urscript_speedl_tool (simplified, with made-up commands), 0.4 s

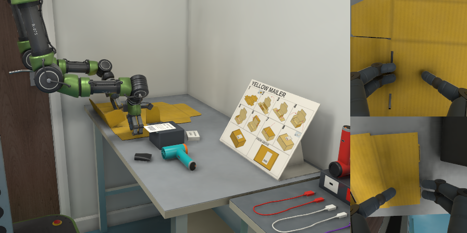R -175 609 1629, -1 100 2, 40 2 -91, 46, tips 0 -32 130, 12 31 131, -12 31 131. L -281 623 1972, 23 96 14, 38 4 -92, 46, tips 0 32 129, 12 -31 131, -12 -31 130. Base. Camera 1429, 0 31 95, 100 0 0

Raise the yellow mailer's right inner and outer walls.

right: speedl(in_tool([0.013, -0.002, 0.015, 0.08, 0.02, 0.00]), a=5)
right: rq_move(162)
right: set_thumb([0.000, 0.000, 0.000])
right: set_index([0.000, 0.000, 0.000])
right: set_middle([0.000, 0.000, 0.000])
left: speedl(in_tool([0.000, 0.000, 0.000, 0.00, 0.00, 0.00]), a=5)
left: rq_move(142)
left: set_thumb([0.000, 0.000, 0.000])
left: set_index([0.000, 0.000, 0.000])
left: set_middle([0.000, 0.000, 0.000])
set_base([0.000, 0.000, 0.000])
